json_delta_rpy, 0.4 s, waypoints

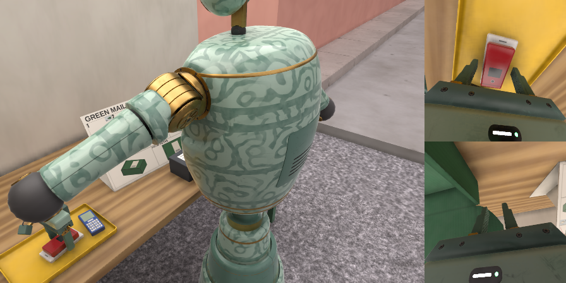R 365 -397 118, 66 0 -75, -2 100 -1, 30. L 362 455 29, 1 0 -100, 99 14 1, 73. Base. Camera -405 655 764, 54 -66 -53, -78 -63 -2

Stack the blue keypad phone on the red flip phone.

{"right": {"position": {"x": 0.0, "y": 0.1, "z": 0.0}}, "left": {"position": {"x": 1.2, "y": -16.9, "z": 25.9}, "rotation": {"roll": 0.1, "pitch": 0.0, "yaw": 11.6}}}
